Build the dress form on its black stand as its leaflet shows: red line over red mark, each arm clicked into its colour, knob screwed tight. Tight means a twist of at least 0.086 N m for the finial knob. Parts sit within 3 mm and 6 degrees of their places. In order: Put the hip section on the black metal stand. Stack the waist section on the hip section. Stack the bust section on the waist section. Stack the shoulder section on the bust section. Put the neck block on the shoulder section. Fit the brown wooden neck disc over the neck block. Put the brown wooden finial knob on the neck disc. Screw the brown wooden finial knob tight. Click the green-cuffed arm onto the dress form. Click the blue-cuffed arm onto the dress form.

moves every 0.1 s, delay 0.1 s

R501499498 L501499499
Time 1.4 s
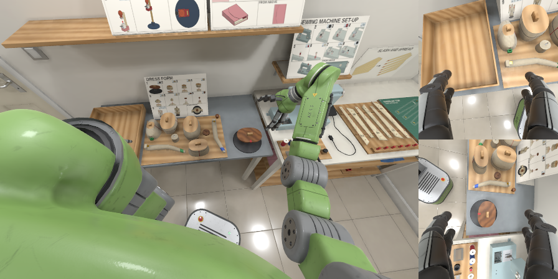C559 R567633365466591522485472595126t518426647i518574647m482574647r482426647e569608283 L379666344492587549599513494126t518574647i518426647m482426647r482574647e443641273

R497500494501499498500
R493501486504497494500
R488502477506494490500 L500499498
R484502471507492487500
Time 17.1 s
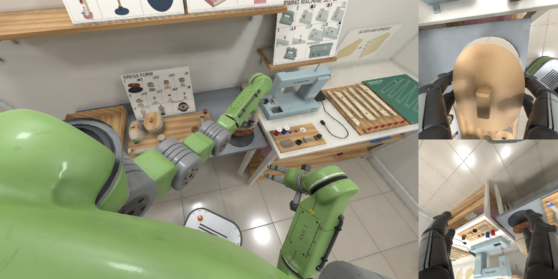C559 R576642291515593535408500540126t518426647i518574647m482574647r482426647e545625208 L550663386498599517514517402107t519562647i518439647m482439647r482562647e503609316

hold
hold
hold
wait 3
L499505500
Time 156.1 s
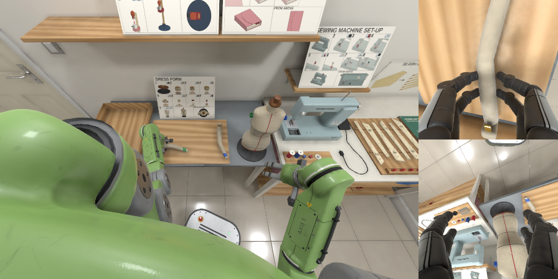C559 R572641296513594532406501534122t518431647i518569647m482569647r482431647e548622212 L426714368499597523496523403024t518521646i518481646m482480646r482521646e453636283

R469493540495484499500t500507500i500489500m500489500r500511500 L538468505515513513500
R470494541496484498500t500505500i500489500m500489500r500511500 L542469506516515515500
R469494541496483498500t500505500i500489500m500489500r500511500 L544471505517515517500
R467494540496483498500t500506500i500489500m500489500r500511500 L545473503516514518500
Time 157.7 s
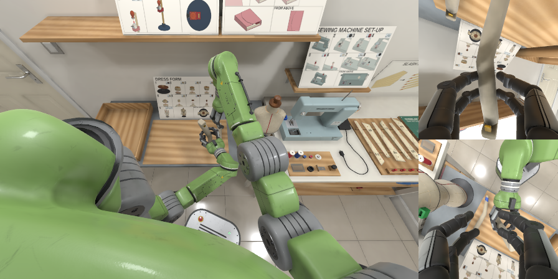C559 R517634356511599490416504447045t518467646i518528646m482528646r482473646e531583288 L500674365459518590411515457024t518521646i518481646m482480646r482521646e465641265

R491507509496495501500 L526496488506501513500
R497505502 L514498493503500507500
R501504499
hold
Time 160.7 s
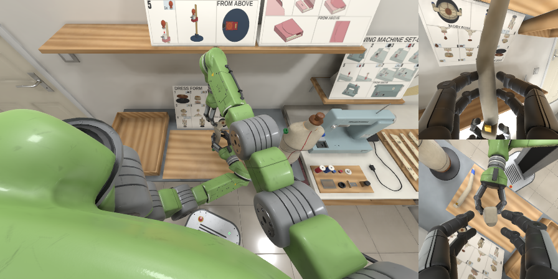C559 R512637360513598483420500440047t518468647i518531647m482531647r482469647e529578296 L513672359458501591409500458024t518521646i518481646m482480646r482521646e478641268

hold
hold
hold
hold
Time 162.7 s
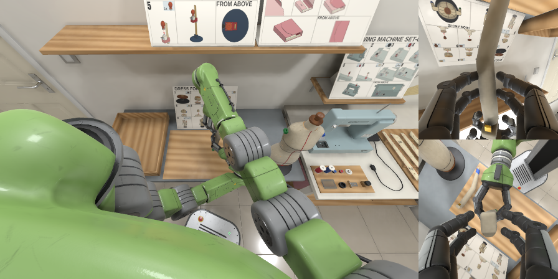C559 R511646358522597488422510438047t518469647i518531647m482531647r482469647e524586293 L512671360458500591409500458024t518521646i518481646m482480646r482521646e476641270

Rt500505500i500494500m500494500r500506500
Rt500505500i500494500m500494500r500505500
R501499498t500505500i500494500m500494500r500506500
Rt500505500i500494500m500494500r500506500
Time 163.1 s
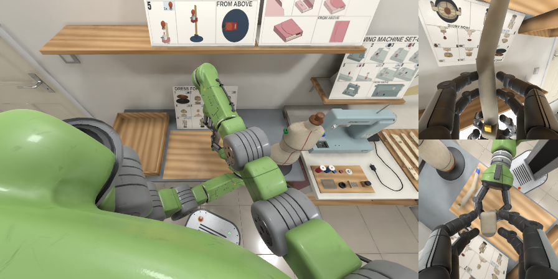C559 R511646358522597488422510438034t518475647i518525647m482525647r482475647e524586293 L512672360458500591409500458024t518521646i518481646m482480646r482521646e476641270

Rt500505500i500494500m500494500r500506500
Rt500502499i500498499m500497499r500502499
Rt500511496i500484494m500484494r500516494
Rt500520491i500471486m500470486r500529486
Rt500526487i500463480m500463480r500537480
Rt500525488i500464481r500536481
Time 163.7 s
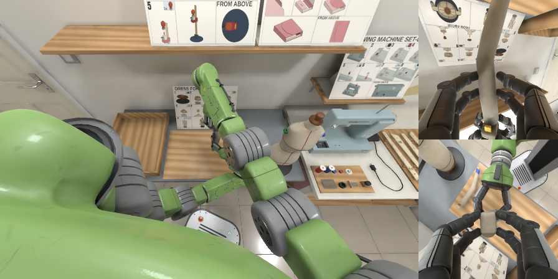C559 R511646358522597488422510438024t518480646i518520646m482520646r482481646e524586293 L512671360458500591409500458024t518521646i518481646m482480646r482521646e476641270

hold
Rr500535482
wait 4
R501498499
hold
hold
Lt500480492i500528487m500529487r500471487
Lt500493498i500510497m500511497r500489497
Lt500501500i500499500m500499500r500501500
Lt500501500i500499500m500499500r500501500
Lt500502500i500499500m500499500r500502500
Lt500502500i500499500m500499500r500502500
Lt500506500i500493500m500494500r500505500
Lt500508500i500489500m500491500r500507500
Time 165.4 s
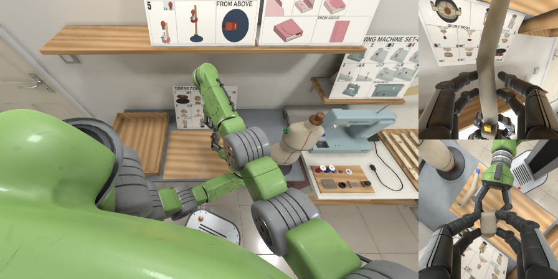C559 R511646358522597488422510438024t518480646i518520646m482520646r482481646e524586293 L512671360458500591409500458030t518524646i518478646m482477647r482524646e476641270

R500499498 Lt500506500i500491500
Li500495500m500496500
hold
hold
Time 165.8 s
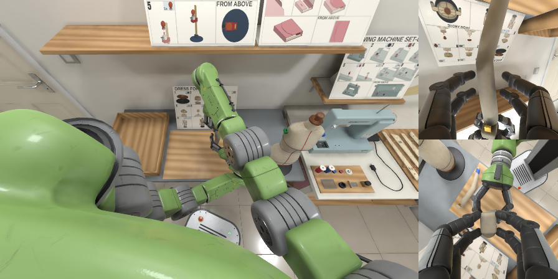C559 R511646358522597488422510438024t518480646i518520646m482520646r482481646e524586293 L512672360458500591409500458047t518531646i518469646m482469647r482531646e476641270

R509498494503497502500 L505499488
R518495489506494505500 L510498478499500500500t500503500i500497500m500497500r500504500
R527494483509491506500 L513494471494500502500t500504500i500496500m500496500r500505500
R533491480511488507500 L510490472488501503500
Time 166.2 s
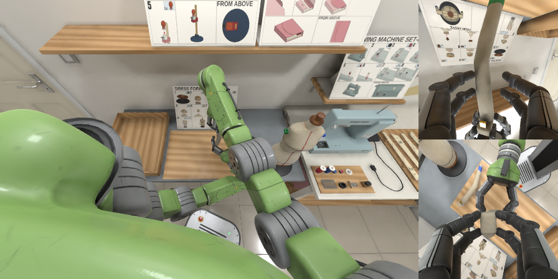C559 R516645356518598496426511434024t518480646i518520646m482520646r482481646e528590287 L515671354458502591409499458049t518533646i518468646m482468647r482532646e476641268

R538490478511486506500 L495490485481504503500
R541488479509484504500 L480493499476508503500
R546488482505483500500 L476496503475513500500
R551488484501483496500m500465484 L479498502476516497500m500511500
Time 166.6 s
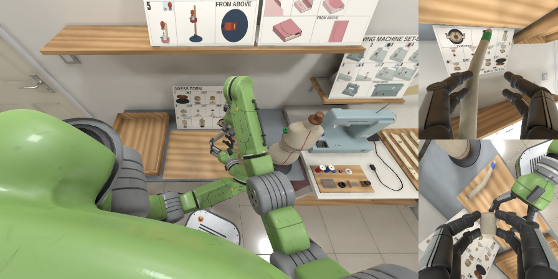C559 R531640349508599515441517421010t518487644i518513644m482519645r482480646e539603270 L511669350467528590406484470054t518535646i518465646m482457647r482536646e464640264

R552486487499483494500t500513495i500479489m500478489r500524487 L486499500477518494500
R553485490498483493500 L489500501478519493500m500501500
R544487494497486494500t500492506i500509507m500509507r500493506 L489500506484515494500
R523493497t500495505i500505506m500506506r500496505 L493499505493508497500
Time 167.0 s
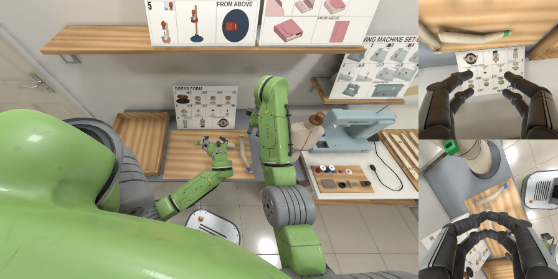C559 R554634344511598517464520409000t518494642i518504642m482504641r482494642e549601262 L507670350494559581401487502054t518535646i518465646m482465647r482536646e450636255

Rt500497504i500503505m500504505r500498504 L498500501499502499500
R500500499500500499500t500502501i500498501m500499502r500503501
Rt500505500i500495500m500496500r500505500
Rt500505500m500495500r500505500
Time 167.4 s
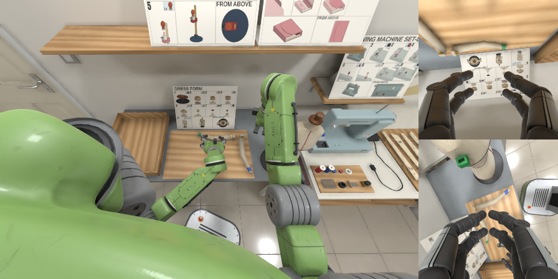C559 R557633344512598516467519408001t518490647i518507647m482509647r482492647e550600262 L505670351498562579401489506054t518535646i518465646m482464647r482536646e448635251

Ri500498499m500497499r500502499
Rt500511495i500483492m500483492r500517492
Rt500511494
Rt500504498i500493498m500494498r500507498
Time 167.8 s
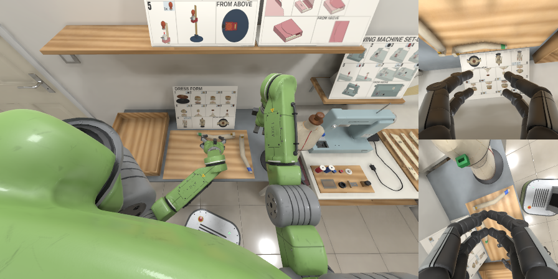C559 R557633344512598516467519408000t518494647i518505647m482506646r482495647e550600262 L505670351498561579401489506054t518535646i518465646m482464647r482536646e448635252

Rr500506498
Rt500503499i500495498m500495498
Rt500503498r500506497 Lm500501500
L498501502496502501500i500501500r500499500
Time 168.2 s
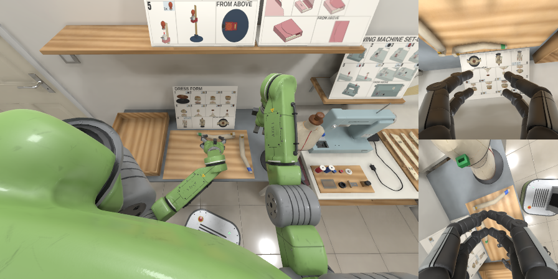C559 R557633344512598516467519408000t518493647i518505647m482507647r482494647e550600262 L505670351498561579401489506054t518535646i518465646m482464647r482536646e448635252

Ri500495497 L495503507490505502500t500492499i500512498m500513498r500488498
Rt500503498r500505497 L492505512485509504500t500498501i500502501m500503500r500498501
Rm500495497 L489506516480512505500t500494499i500509499m500509498r500491499
L488508519478515505500t500501501i500497501m500497501r500502501
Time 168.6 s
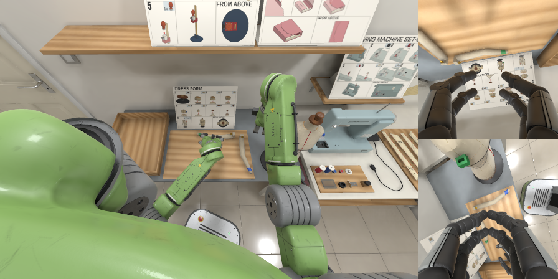C559 R557633344512598516467519408000t518492646i518505646m482506647r482494647e550600262 L503673355502574567402487517045t518531646i518470646m482471646r482530646e452634253

Ri500496498 L489509521479517504500
Rr500505498 L491512524482519504500
Rm500496498 L493516527486522506500
L498519528493524508500
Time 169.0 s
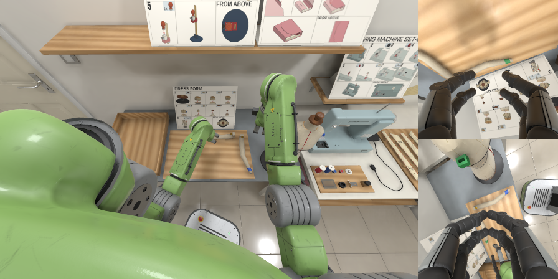C559 R557633344512598516467519408000t518492646i518505646m482507646r482494646e550600262 L498678365511590542412489546047t518532647i518469647m482469647r482531646e462633266

Rt500503499 L503522528500525509500
Rr500504498 L509524527504525509500
L515524525505525510500
L521522522504525511500
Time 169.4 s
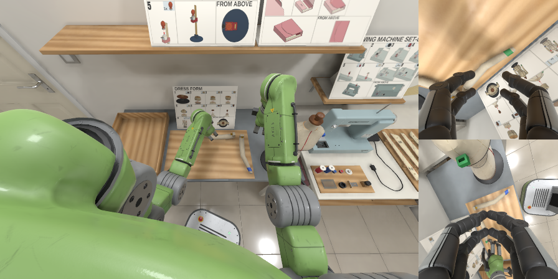C559 R557633344512598516467519408000t518492646i518505646m482507646r482494646e550600261 L501689377513592536437480575047t518532647i518469647m482469647r482531646e467633280

L526521518502525512500
Ri500496498 L530519513500524514500
L532517509498522515500
Rt500502498 L529516506497519514500
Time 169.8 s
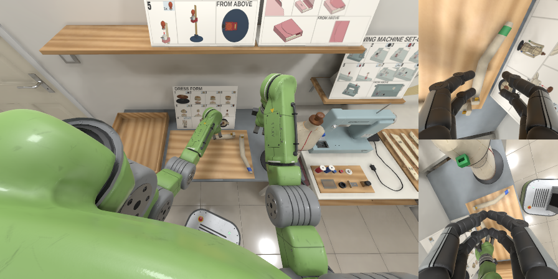C559 R557633344512598516467519408000t518492646i518505646m482507646r482494646e550600261 L512698385508594532473471592047t518532647i518469647m482469647r482531646e474631293

L523516503497514511500
Rm500496498 L514513501498509506500
L505508499
Rt500503499i500497499 L500503498
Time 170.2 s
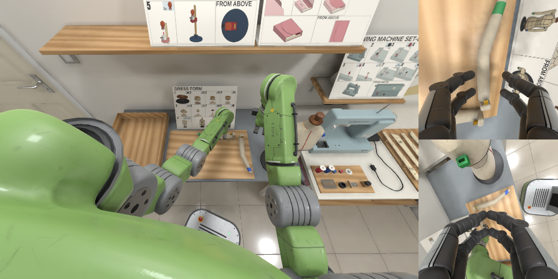C559 R556633343512598516467519408000t518492645i518505646m482507646r482494646e550600261 L519705386500596527494473596047t518532647i518469647m482469647r482531646e482626303

hold
hold
hold
Rm500497498 L500501500
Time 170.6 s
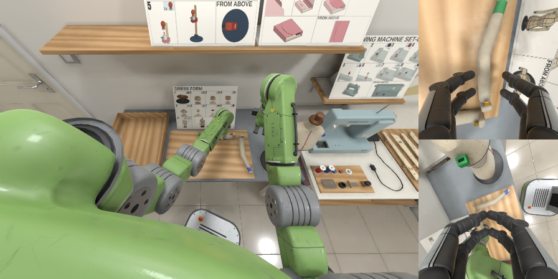C559 R557633344512598516467519408000t518492646i518505646m482507646r482494646e550600261 L519705387500596527494473596047t518532647i518469647m482469647r482531646e483627303

Rr500503498 L500510502498500500500
L499520503496500500500
L499524502497500499500
L500524500
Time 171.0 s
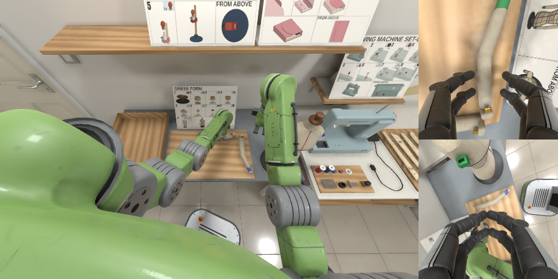C559 R557633344512598516467519408000t518492646i518505646m482507645r482494646e550600261 L519711388500597524494476597047t518532647i518469647m482469647r482531646e485625307

L500519499500500500500
Rt500500501i500502501m500501501r500498501 L500512499
L500505498
Rr500499501
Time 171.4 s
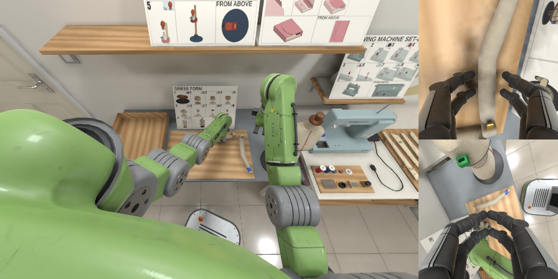C559 R556633343512598516467519408000t518491646i518506647m482508646r482493646e550600261 L519719388500597523494477597047t518532647i518469646m482469647r482531646e487622312

Rt500502500m500499500 Lm500499500
Rt500507496i500488494m500490495r500510495 Lt500497500i500502500m500503500r500498500
Rt500516490i500475484m500477486r500524485 Lt500495500i500504500m500505500r500495500
Rt500523485i500466476m500468478r500533477 Lt500495500
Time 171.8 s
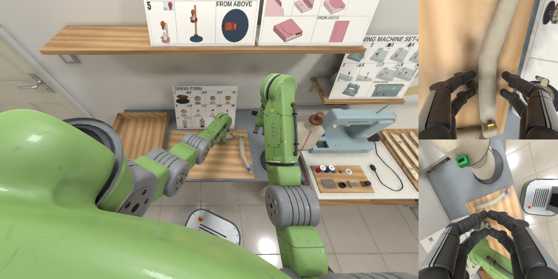C559 R556633344512598516467519408000t518493646i518505646m482506645r482494646e550600261 L519719388501597523494477597044t518530647i518470646m482470647r482531646e487622313

Rt500516490i500475484m500477486r500524485 Lt500495500i500504501m500505500r500495500
Rt500509495i500485492m500487493r500514492 Lt500495500i500504501m500505500r500496500
Rt500501499i500495498m500497499r500504498 Lt500499500i500504500m500505500r500496500
Rt500498500i500499500m500502500r500499500 Li500505500m500501500r500496500
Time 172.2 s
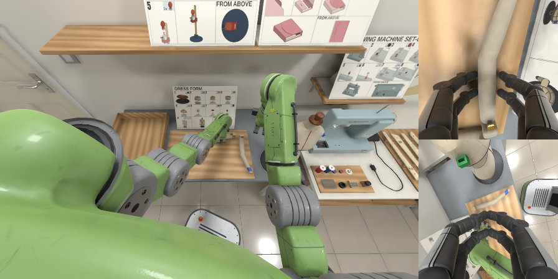C559 R556633344512598516467519408000t518493645i518504645m482505644r482495645e550600261 L519719388500597523494477597034t518525647i518475647m482475647r482525646e487622313

Ri500500499r500499500 Li500505500r500496500
Ri500500499 Li500505500m500499500r500496500
Li500505500r500501500
Rt500509495i500487493m500487493r500513493 Lt500499500i500501500m500501500r500499500
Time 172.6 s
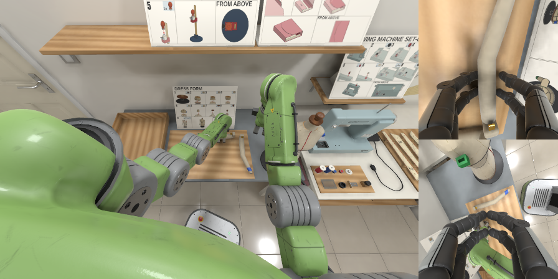C559 R556633343512598516467519408000t518491645i518505645m482508644r482493645e550600261 L519719388501597523494477597029t518526647i518480647m482475647r482523647e487622312

Rt500518490i500475484m500475485r500525484 Lt500488497i500515495m500517495r500485495
Rt500519489i500473482m500474483r500527482 Lt500478492i500529486m500531487r500469487
Rt500511494i500483490m500484491r500517490 Lt500471487i500539478m500540479r500460479
Rt500504498i500493497m500494497r500507497
Rt500497501i500502501m500503502r500497501 Lm500538480r500462479
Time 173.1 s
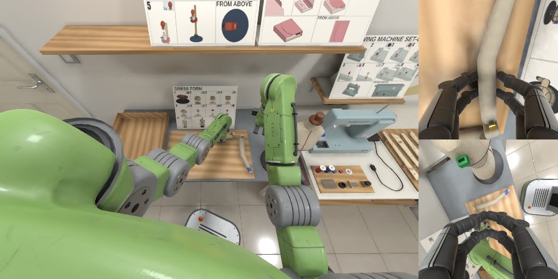C559 R556633343512598516467519408000t518493644i518503644m482505643r482495643e550600261 L519719388501597523494477597024t518522646i518482646m482478646r482520646e487622312

Rm500503501 Lt500474488
Rt500498500i500502501m500503501
Rt500503498i500495498m500496498r500505498
Rt500514493i500481489m500481490r500519489
Rt500522487i500470479m500470480r500530480
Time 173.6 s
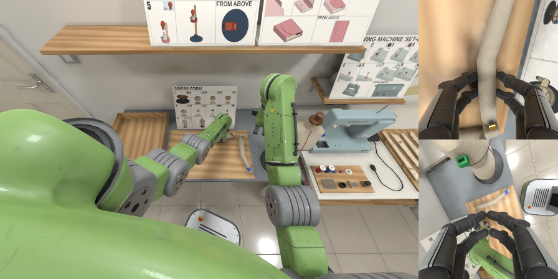C559 R556633343512598516467519408000t518491644i518504644m482507644r482494644e550600261 L519719388501597523494477597024t518522646i518482646m482478646r482520646e487622312

Rt500517491i500476484m500475485r500524485
Rt500510495i500485491m500485492r500515492
Rt500502499i500495498m500495498r500505498
Rt500496501i500503502m500503502r500497502
Ri500503502m500503502r500497502
Ri500503501m500503501r500497501
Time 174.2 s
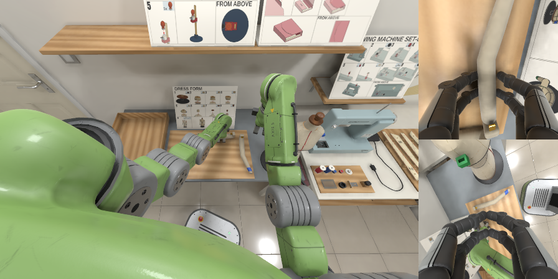C559 R556633343512598516467519408000t518491644i518504644m482507644r482494644e550600261 L519719388501597523494477597024t518522646i518482646m482478646r482520646e487622312

Rt500505498i500494497m500493497r500507497
Rt500516493i500479487m500479488r500521488
Rt500523487i500469478m500469479r500531479
Rt500518491i500475484m500475485r500525485
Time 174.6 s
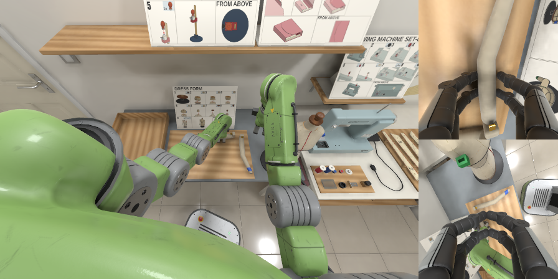C559 R556633343512598516467519408000t518493643i518503644m482506643r482495643e550600261 L519719388501597523494477597024t518522646i518482646m482478646r482520646e487622312

Rt500510495i500484491m500485492r500515492
Rt500503499i500494498m500495498r500505498
Rt500497502i500502502m500503502r500497502
Rt500497501i500502501r500497501
Rm500502501
Rt500504497i500494496m500494496r500506496
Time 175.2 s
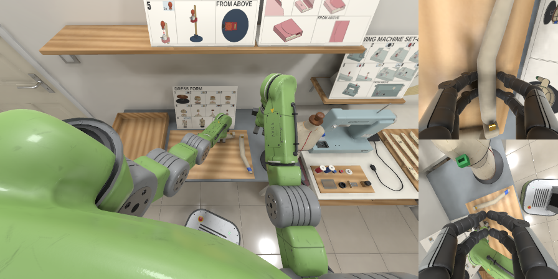C559 R556633343512598516467519408000t518490645i518506645m482508645r482493644e550600261 L519719388501597523494477597024t518522646i518482646m482478646r482520646e487622312

Rt500515492i500480487m500480488r500520488
Rt500522487i500470479m500470480r500530480
Rt500515492i500479487m500479488r500521488
Rt500507496i500488494m500488494r500511494
Rt500500499i500498500m500498500r500501500
Rt500496501i500503502m500504502r500496502
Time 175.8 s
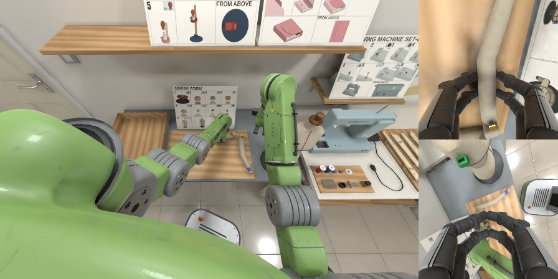C559 R556633343512598516467519408000t518492643i518503643m482506643r482495643e550600261 L519719388501597523494477597024t518522646i518482646m482478646r482520646e487622312

Ri500503502
Rt500498501
Rt500508497i500490495m500489495r500511495
Rt500518491i500476485m500476486r500524486 L499495499
Rt500522488i500470479m500470480r500530480 L499485499
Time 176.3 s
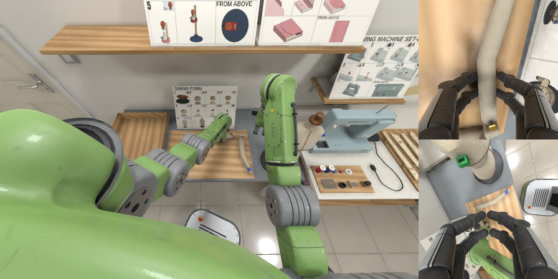C559 R556633343512598516467519408000t518490644i518505645m482508644r482493644e550600261 L519719388501597523494477597024t518522646i518482646m482478646r482520646e487622312

Rt500516492i500478486m500478487r500522487 L499477496503497499500
Rt500508496i500487493m500487494r500512494 L499473491509489497500
Rt500501499i500496498m500497499r500502499 L497474486514483496500
Rt500496501i500503502m500504502r500496502 L497477484517481495500
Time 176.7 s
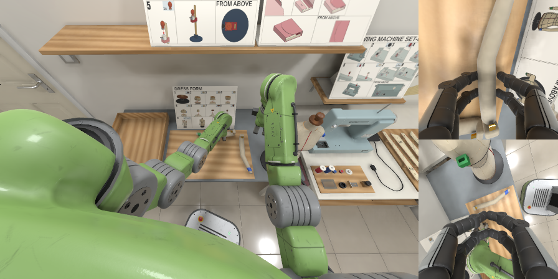C559 R556633343512598516467519408000t518493643i518503644m482506643r482496643e550600261 L519711386501596529486471595024t518522646i518482646m482478646r482520646e483627303

R497499497502502501500t500495502i500505502m500505502r500495502 L497481484518480493500
R491500494506507505500t500488502i500514503m500513503r500486503 L497482485519481491500
R483500490509512508500t500479503i500525503m500522503r500477503e499524485 L498482485519482490500e491509478
R476500485512517512500t500477501i500527501m500524501r500474501 L498482485519482489500
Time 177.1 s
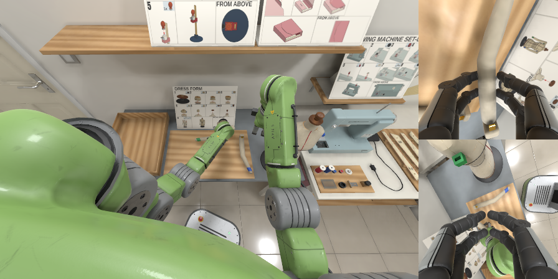C559 R555633343510598519462522410006t518487645i518508646m482511645r482490645e550602259 L518702381499585552458452577024t518522646i518482646m482478646r482520646e476635285

R470500484512520515500t500485500r500482500 L497482485520483487500
R467500487510522516500t500494500i500510500m500509500r500491500 L497483484520485486500
R464500494507523515500i500503500m500502500r500498500 L497482485520486486500
R462501503503525515500t500501500 L497483486519486485500
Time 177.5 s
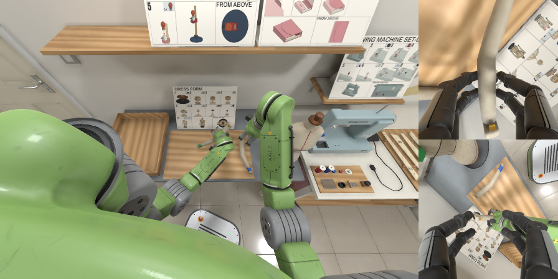C559 R542633338499594535434525429053t518465646i518534647m482534646r482466646e548614250 L516694376497568573432445548024t518522646i518482646m482478646r482520646e469638272

R461500511499526515500i500499500r500501500 L497483487519488483500
R462500517497526515500t500502500i500498499m500499500e488497520 L497484487520489483500
R466499521494525513500m500499500r500502500 L497484486520490483500
R473498523488523509500 L497483485520491482500
